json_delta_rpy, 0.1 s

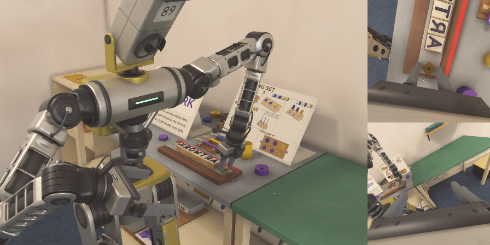R 388 -172 1141, 10 92 -38, 97 -18 -18, 110. L 28 416 848, -28 0 -96, -1 100 0, 38. Base. Camera 974 -579 1579, -72 59 -37, 64 77 0

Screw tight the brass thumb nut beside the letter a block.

{"left": {"position": {"x": -0.2, "y": 0.3, "z": -0.3}, "rotation": {"roll": -0.1, "pitch": -3.8, "yaw": 0.0}}}
